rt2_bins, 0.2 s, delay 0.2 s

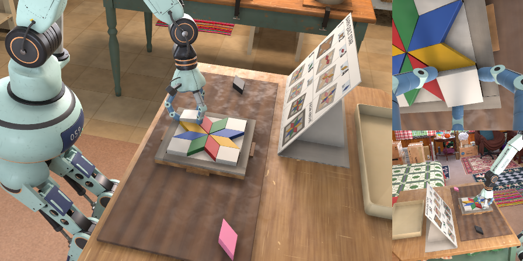R 428 -4 43, 16 -15 -97, -69 69 -22, 62, tips 0 -40 142, 33 20 141, -33 20 141. Base. Camera 639 -948 750, -16 77 -62, 97 23 4

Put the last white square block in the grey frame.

0 128 128 128 128 128 128 131 128 124 131 131 130 131 125 130 131 128 128 128
